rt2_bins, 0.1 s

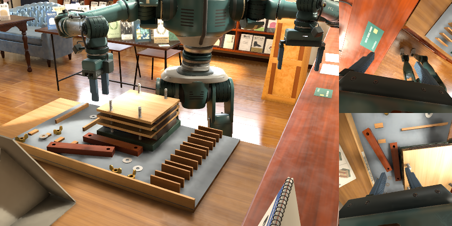R 452 -371 195, -1 0 -100, -91 40 1, 52. L 390 286 264, 0 0 -100, -20 -98 0, 110. Base. Camera 1495 -231 603, -91 7 -42, 7 100 2

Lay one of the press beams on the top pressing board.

0 135 118 112 128 128 138 135 128 128 128 128 128 128 0 128 128 128
